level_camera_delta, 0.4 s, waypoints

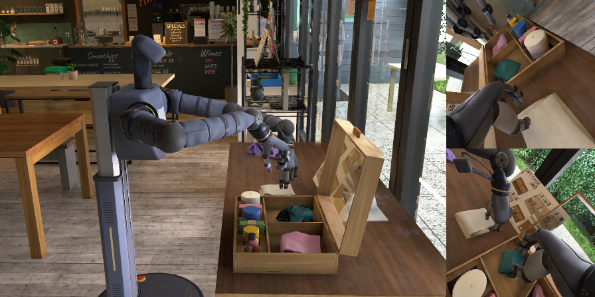R 176 538 1494, 0 100 0, 89 -1 45, 26, tips 15 26 124, 24 67 126, 6 67 125, -10 40 66, -22 39 60. L 229 665 1659, 0 99 14, 1 -14 99, 32, tips 15 -22 124, 24 -69 125, 6 -69 125, -10 -40 66, -22 -39 60. Base. Camera 743, 0 30 95, 100 2 0

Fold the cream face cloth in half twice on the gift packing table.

R500500500500500500500t500500500i500500500m500500501l500500500 L520528506499501499493t500493499i500504500m500504499r500500500l500500499 B500500500
